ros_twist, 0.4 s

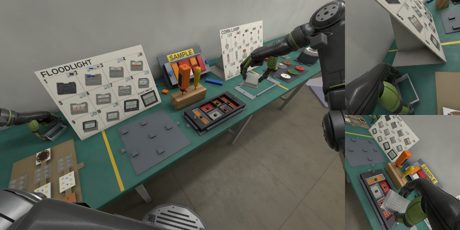R 613 -195 221, 0 1 -100, 29 96 1, 41, tips 15 18 124, 24 73 126, 6 76 125, -10 43 56, -22 42 51. L 329 614 13, -4 -21 -98, -98 20 0, 50, tips 15 -2 125, 15 -90 126, 6 -43 71, -10 -40 63, -21 -39 57. Base. Head 12 48. Camera 99 18 507, 65 14 -75, 21 -98 0

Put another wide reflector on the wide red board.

right_twist: {linear: {x: 0.006, y: -0.007, z: -0.002}, angular: {x: 0.00, y: 0.00, z: 0.00}}
right_gripper: {position: 0.026}
right_thumb: {thumb_x: 0.000, thumb_y: 0.000, thumb_z: 0.000}
right_index: {index_x: 0.000, index_y: 0.000, index_z: 0.000}
right_middle: {middle_x: 0.000, middle_y: 0.000, middle_z: 0.000}
right_ring: {ring_x: 0.000, ring_y: 0.000, ring_z: 0.000}
right_little: {little_x: 0.000, little_y: 0.000, little_z: 0.000}
left_twist: {linear: {x: -0.006, y: -0.009, z: 0.059}, angular: {x: 0.00, y: 0.00, z: -0.01}}
left_gripper: {position: 0.035}
left_thumb: {thumb_x: 0.000, thumb_y: 0.000, thumb_z: 0.000}
left_index: {index_x: 0.000, index_y: 0.000, index_z: 0.000}
left_middle: {middle_x: 0.003, middle_y: 0.000, middle_z: -0.010}
left_ring: {ring_x: 0.000, ring_y: 0.000, ring_z: -0.008}
left_little: {little_x: 0.000, little_y: 0.000, little_z: -0.007}
cmd_vel: {linear: {x: 0.000, y: 0.000}, angular: {z: 0.000}}
head: {pan: 0.00, tilt: 0.00}
